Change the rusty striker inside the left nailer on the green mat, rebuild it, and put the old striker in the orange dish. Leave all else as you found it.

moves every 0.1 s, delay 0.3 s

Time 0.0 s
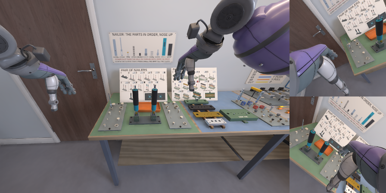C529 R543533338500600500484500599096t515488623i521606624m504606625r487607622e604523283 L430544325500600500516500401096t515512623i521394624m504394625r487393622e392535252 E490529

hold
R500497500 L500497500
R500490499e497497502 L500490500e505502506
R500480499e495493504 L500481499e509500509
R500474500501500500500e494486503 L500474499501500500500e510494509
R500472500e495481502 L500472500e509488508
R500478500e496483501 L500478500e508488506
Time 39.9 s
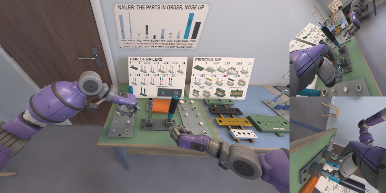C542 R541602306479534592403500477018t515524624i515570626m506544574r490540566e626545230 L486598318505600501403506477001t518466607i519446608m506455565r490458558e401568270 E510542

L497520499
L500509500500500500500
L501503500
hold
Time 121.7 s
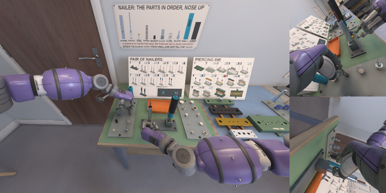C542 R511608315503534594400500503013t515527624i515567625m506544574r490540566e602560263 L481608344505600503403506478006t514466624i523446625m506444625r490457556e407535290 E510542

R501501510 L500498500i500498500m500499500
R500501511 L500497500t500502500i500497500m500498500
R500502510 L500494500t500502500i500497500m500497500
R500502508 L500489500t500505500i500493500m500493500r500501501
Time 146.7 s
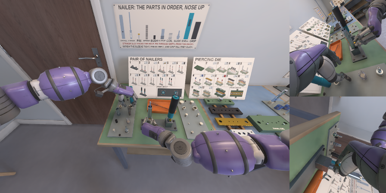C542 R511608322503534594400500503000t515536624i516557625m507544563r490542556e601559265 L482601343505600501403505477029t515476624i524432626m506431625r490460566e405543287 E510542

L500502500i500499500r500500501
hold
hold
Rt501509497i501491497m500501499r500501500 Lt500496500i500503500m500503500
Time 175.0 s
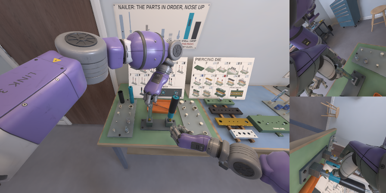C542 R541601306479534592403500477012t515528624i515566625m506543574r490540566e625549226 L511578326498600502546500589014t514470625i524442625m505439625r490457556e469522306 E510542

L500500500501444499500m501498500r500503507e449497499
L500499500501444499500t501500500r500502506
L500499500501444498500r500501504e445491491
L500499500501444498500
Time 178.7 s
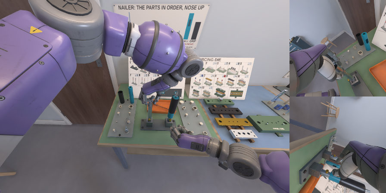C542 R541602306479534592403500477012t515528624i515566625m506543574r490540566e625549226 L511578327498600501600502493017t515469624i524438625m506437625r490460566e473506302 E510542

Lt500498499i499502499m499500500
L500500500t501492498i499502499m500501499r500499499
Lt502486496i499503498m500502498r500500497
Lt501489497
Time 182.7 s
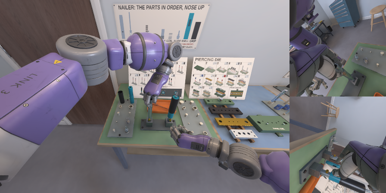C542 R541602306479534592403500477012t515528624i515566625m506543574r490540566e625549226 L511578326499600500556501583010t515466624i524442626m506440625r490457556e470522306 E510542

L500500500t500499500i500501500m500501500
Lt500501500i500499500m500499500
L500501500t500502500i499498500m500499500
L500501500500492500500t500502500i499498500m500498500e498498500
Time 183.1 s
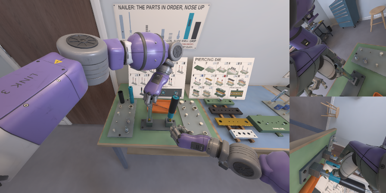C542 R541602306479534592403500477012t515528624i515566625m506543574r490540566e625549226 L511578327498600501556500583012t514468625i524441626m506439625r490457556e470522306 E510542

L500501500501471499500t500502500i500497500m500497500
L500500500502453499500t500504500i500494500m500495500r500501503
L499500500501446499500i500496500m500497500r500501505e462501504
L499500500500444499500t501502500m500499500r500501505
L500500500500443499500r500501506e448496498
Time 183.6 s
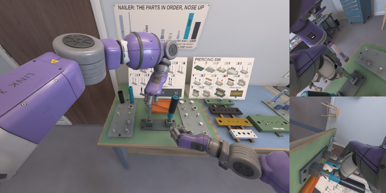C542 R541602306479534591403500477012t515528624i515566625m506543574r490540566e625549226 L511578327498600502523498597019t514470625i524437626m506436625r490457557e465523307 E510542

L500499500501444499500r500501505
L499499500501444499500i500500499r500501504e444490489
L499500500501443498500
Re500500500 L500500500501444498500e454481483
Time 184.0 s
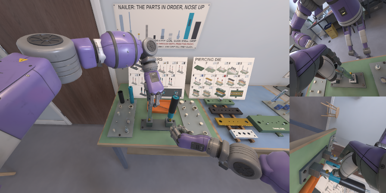C542 R541601306479534591403500477012t515528624i515566625m506543574r490540566e625549226 L511578327497600502446497584023t515472625i523435626m506435625r490459564e445521306 E510542

L500499500502446498500
L500499499502450498500e479464482
L501499499501455498500
L501499499501462498500
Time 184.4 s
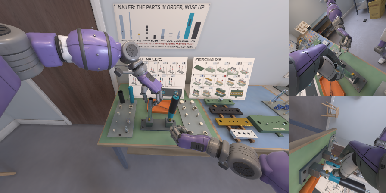C542 R541601306479534592403500477012t515528624i515566625m506543574r490540566e626549226 L511578327497600501402496519022t515472625i523435625m506435625r490460566e427513300 E510542

L501500499501472499500e519455487
L500500500501478500500
L499500500500479500500e530461487
L499500499500479500500e523474490
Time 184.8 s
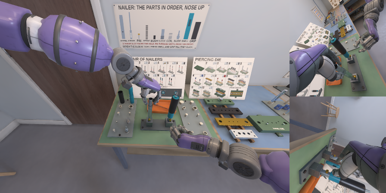C542 R541602306479534592403500477012t515528624i515566625m506543574r490540566e625549226 L512578327498600501406499466022t515472625i523435625m506435625r490460566e429496294 E510542

L500501498500475500500e504497499
L500501500500467500500e489521510
L501499502501459499500e488533517
L501498502502452499500e501535521
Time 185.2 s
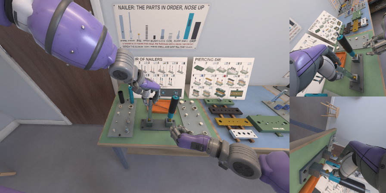C542 R541602306479534592403500477012t515528624i515566625m506543574r490540566e625549226 L511579326497600501421498439022t515472625i523435625m506435625r490460566e437485291 E510542

L501499501502447499500
L500500500502444499500
L500500500502443500500
L500501499501444500500e552503507
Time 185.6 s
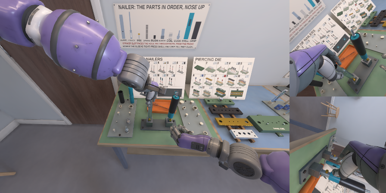C542 R541601306479534592403500477012t515528624i515566625m506543574r490540566e626549226 L511578327499600501475500403022t515472625i523435625m506435625r490460566e438497298 E510542

L501501499500443500500
L501500499500445500500e544509503
L500501499500444500500
L500501499501445500500e537510499
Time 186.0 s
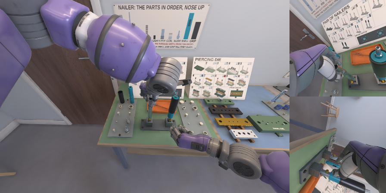C542 R541602306479534592403500477012t515528624i515566625m506543574r490540566e625549226 L511578327499600502553502415022t515472625i523435625m506435625r490460566e457499301 E510542

L500501499501446500500
L501499499501462500500
L501500500499484500500
hold
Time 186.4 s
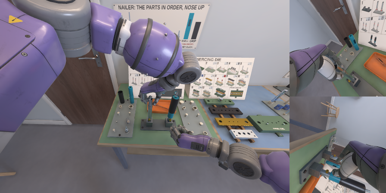C542 R541601306479534591403500477012t515528624i515566625m506543574r490540566e625549226 L511578327498600502598502480022t515472625i523435625m506435625r490460566e471503301 E510542

L500501500500500500500
hold
L500500500t500496499m500502500
Lt500493499i500504500m500505500
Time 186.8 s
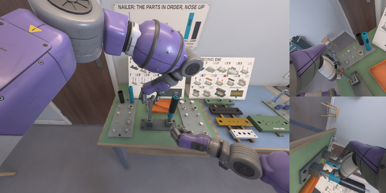C542 R541601306479534592403500477012t515528624i515566625m506543574r490540566e625549226 L511578327498600501600502494022t515472625i523435625m506435625r490460566e473505301 E510542

Lm500505500
Li500504500m500505500
Lt500501500i500504500m500501500
Li500504500
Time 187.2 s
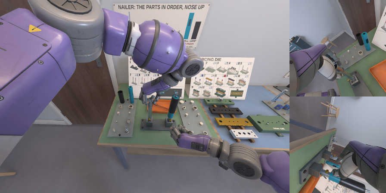C542 R541601306479534592403500477012t515528624i515566625m506543574r490540566e625549226 L511578327498600501600502493014t515468624i523438625m506438626r490460566e473505301 E510542

Lt500501500i500505500
Lt500496499i500500499m500502499
Lt501491498i500501499m500505498r500500498
Lt501492498m500504499r500500497
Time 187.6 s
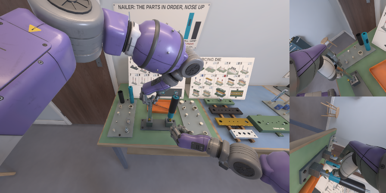C542 R541601306479534592403500477012t515528624i515566625m506543574r490540566e625549226 L511578327498600501600502493014t515469624i524441626m506439626r490460566e473505301 E510542

L500500500500502500500t501493498i499502499
L500500500500518500500t500492498i499503499m499504498r500500497
L500500500499539500500i499504499m499505498r500500497e485486498
L500500500499552501500t500491498
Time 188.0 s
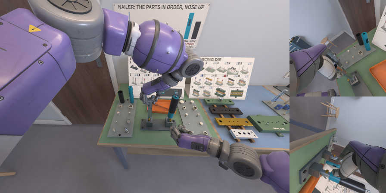C542 R541601306479534592403500477012t515528624i515566625m506543574r490540566e625549226 L511578327498600501600502493012t515467624i524440625m507440625r490460564e473505301 E510542

L499500500499556501500t500490497i499505499m500505498r500500497e466491501
L499500500499556500500t500489497
L499500500499555500500t499488496i499505498m500506497r500499497
L500500500499555500500
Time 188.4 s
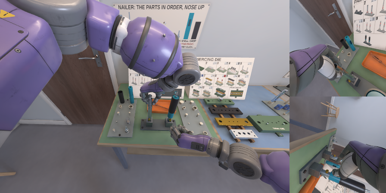C542 R541601306479534592403500477012t515528624i515566625m506543574r490540566e625549226 L511578327498600501574503432011t516467624i524441625m506441625r490460560e463500301 E510542

L500500500499555501500r500499498e449500494
L500500500499555500500m500506498r500499499
L499500500498556500500e450506489
L499499500498552500500
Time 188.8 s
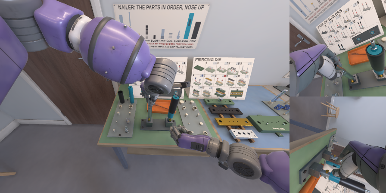C542 R541602306479534592403500477012t515528624i515566625m506543574r490540566e625549226 L512578327498600501513501401010t516466624i523441625m506441625r490459557e449500301 E510542

L499500501499547500500t498489497r499499499e471504490
L500500501499543500500
L500499501498538500500
L500499502498535499500e489516501
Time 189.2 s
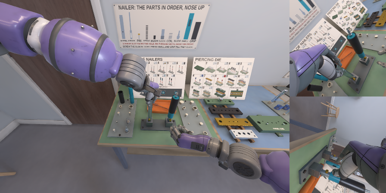C542 R541602306479534591403500477012t515528624i515566625m506543574r490540566e626549226 L512579326497600501434499425010t516466624i524441625m506441625r490458556e427502296 E510542

L500500503499534499500e487535506
L500500502499537500500e490550510
L500500500499541500500e500555512
L500500500499545500500
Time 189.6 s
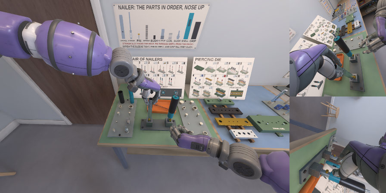C542 R541601306479534592403500477012t515528624i515566625m506543574r490540566e625549226 L512578327498600501405498467011t516466624i523441625m506441625r489457556e422508296 E510542

L500500500499551500500
L500500500499555501500
L501500500499556501500
L501500500499557501500t497489496m500506497e556503515
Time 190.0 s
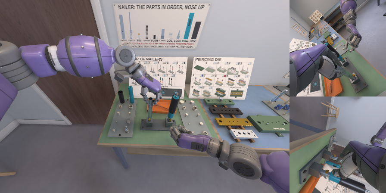C542 R541601306479534592403500477012t515528624i515566625m506543574r490540566e626549226 L511578327498600501405498531011t516466624i523441625m506441625r489457556e426526301 E510542

L501500500499557502500e558494510
L500499500500556502500
L501499500500557502500e556494502
L501499500500556502500e550487498
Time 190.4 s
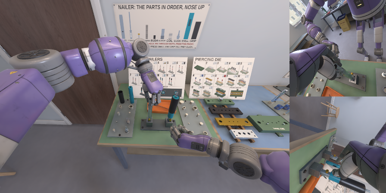C542 R541601306479534592403500477012t515528624i515566625m506543574r490540566e625549226 L511578327499600501456499590011t515466624i523441625m506441625r489457556e446529307 E510542

L500499501501556503500e542482495
L499499501501547503500e531482495
L499499501501527502500
Lt499491497i499503499
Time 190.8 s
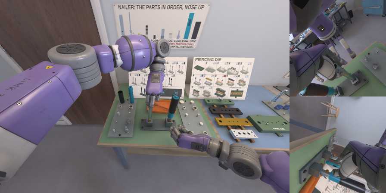C542 R541602306479534592403500477012t515528624i515566625m506543574r490540566e625549226 L512578326500600500534500594011t514466624i523441625m506440625r489457556e466525307 E510542

L500499501501501501500t499493498i500502500m500505498
hold
hold
Li499503499
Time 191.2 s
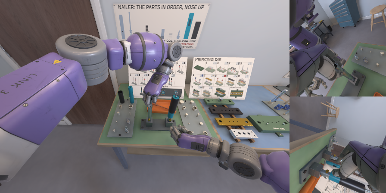C542 R541601306479534592403500477012t515528624i515566625m506543574r490540566e626549226 L511578326498600501556500583011t514467624i523441625m506440625r489457556e470522306 E510542

Lt499493498m500504498
Lt500497499i500501499m500502499
L500500500t500501500i500499500m500499500
Li500499500m500499500
L500501500500499500500t500502500i500498500m500498500
L500501500500482500500t500502500i500497500m500498500e493498500
L500500500501461499500t500504500i500496500m500496500
L499500501501448499500t500503500
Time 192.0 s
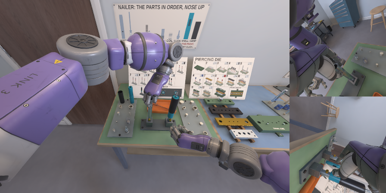C542 R541601306479534592403500477012t515528624i515566625m506543574r490540566e625549226 L511578327498600501555500583014t515468624i524439625m506439625r489457556e470522306 E510542

L499500500501445499500t500501500r500502504e458502504
L499500500501443499500r500501505
L500499500501443499500r501501505e445495496
L500500500501443498500r501501506
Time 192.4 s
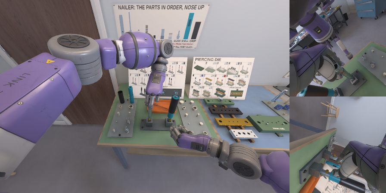C542 R541602306479534591403500477012t515528624i515566625m506543574r490540566e625549226 L512579327498600502504499600021t514472624i524436625m506435625r489457556e459523307 E510542

L499500500501442498500e445489488
L499500499501443498500r500501504
L500499499501445498500e461476482
L500499499501447498500
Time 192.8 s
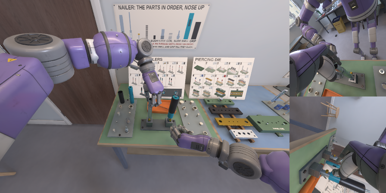C542 R541602306479534592403500477012t515528624i515566625m506543574r490540566e625549226 L512579327497600502438496578021t514471624i524435625m506435625r490459561e442521306 E510542

L500499500501452498500r500500501
L501499500501458498500e502455485
L501500499501467499500
L500500499501474499500
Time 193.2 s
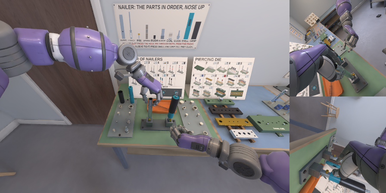C542 R541601306479534591403500477012t515528624i515566625m506543574r490540566e625549226 L511579327497600501401497511021t514471624i524435625m506435625r490460565e426512299 E510542

L500500499501477500500
L499500499500478500500e525470490
L500500499500475500500e506494498
L500501500500467500500e489521510
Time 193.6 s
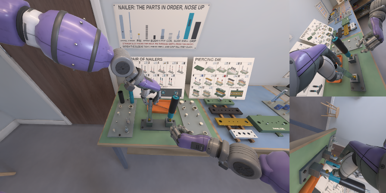C542 R541602306479534592403500477012t515528624i515566625m506543574r490540566e625549226 L511579327498600501408499462021t514471624i524435625m506435625r490460566e430494293 E510542

L500499502501458499500e490532516
L500498502502451499500e501535520
L501499501502447499500e522524519
L501500500502445499500
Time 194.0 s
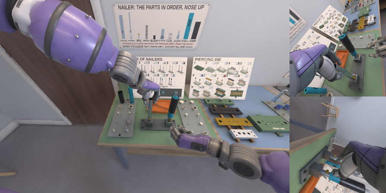C542 R541602306479534591403500477012t515528624i515566625m506543574r490540566e625549226 L511579326497600500428498431021t514471624i524435625m506435625r490460566e434490292 E510542

L501500500501443500500
L500501500501444500500e552501507
L500501499501444500500
L500501499501444500500
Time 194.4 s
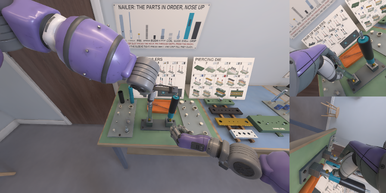C542 R541601306479534592403500477012t515528624i515566625m506543574r490540566e625549226 L511578327499600501503501400021t514471624i524435625m506435625r490460566e446500301 E510542

L500501499500444500500e541509501
L501501499500444500500
L501500499500445500500e531513500
L500501499500461500500
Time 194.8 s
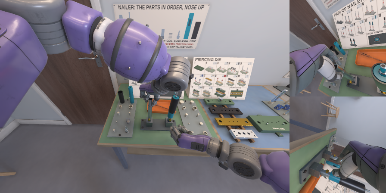C542 R541602306479534592403500477012t515528624i515566625m506543574r490540566e625549226 L511579327499600502574502433021t514471624i524435625m506435625r490460566e464503302 E510542

L500500500500482500500
hold
hold
Lt501499500m500501500
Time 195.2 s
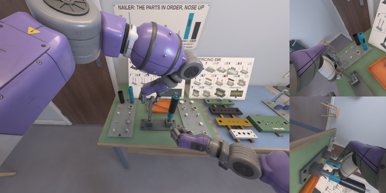C542 R541602306479534591403500477012t515528624i515566625m506543574r490540566e625549226 L511579327498600501600502492021t514471624i524435625m506435625r490460566e472507302 E510542

Lt501495500i500504500m500505500
hold
Lt500496500i500504500m500505500
Lt500501500i500504500m500505500
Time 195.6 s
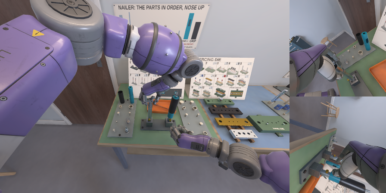C542 R541602306479534592403500477012t515528624i515566625m506543574r490540566e625549226 L511579327498600501600502494019t515470624i524436625m506436625r490460566e472507302 E510542

Li500504500m500501500
Li500505500
Li500505500
Lt500494499i499501500m500504499
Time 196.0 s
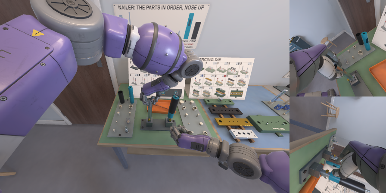C542 R541602306479534592403500477012t515528624i515566625m506543574r490540566e625549226 L511579327498600501600502493014t515470625i524441625m506441626r490460566e472507302 E510542

Lt501490498i499502499m500506498r500500497
L500500500500501500500t501492498i499500499m500504499
L500500500500517500500t501492498i499503498m500504498r500500497
L500500500499538501500t500491497i499504498m500505497r500500497
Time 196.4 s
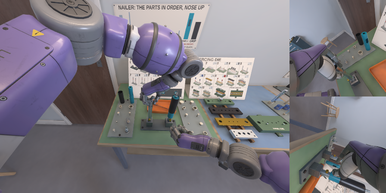C542 R541602306479534592403500477012t515528624i515566625m506543574r490540566e625549226 L511579327498600501600502493012t515469625i524442626m506441626r490460566e472507302 E510542

L500500500499552501500r500500497e477482497
L500500500499556500500t499490497m500506498
L500499500499558500500t499489497i499505498m500506498r500500497
L500499499499557500500t499488496i499506498e457488496
